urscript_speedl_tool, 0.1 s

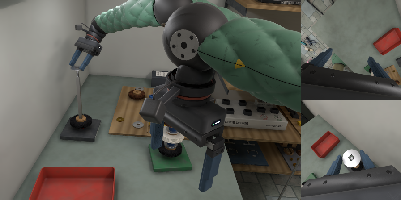R -283 436 1075, -42 70 -57, -81 0 59, 55. L 67 302 349, 0 100 0, -61 0 79, 110. Base. Camera 777, 3 48 88, 100 -6 0

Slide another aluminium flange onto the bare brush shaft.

speedl(in_tool([-0.053, 0.005, 0.054, 0.00, 0.00, 0.00]), a=5) # right
rq_move(151) # right
speedl(in_tool([0.000, 0.000, 0.000, 0.00, 0.00, 0.00]), a=5) # left
rq_move(0) # left
set_base([0.000, 0.000, 0.00])
